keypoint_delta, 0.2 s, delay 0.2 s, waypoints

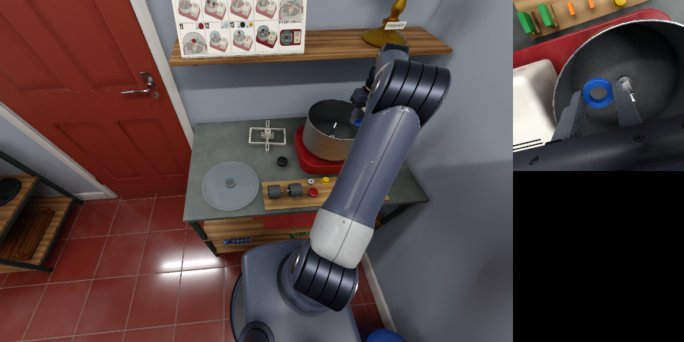R 389 505 590, 0 100 -1, -100 -1 -9, 34. Base. Camera 773, 0 82 57, 100 0 0

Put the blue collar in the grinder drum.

R460520540489500499511500501 B500499500
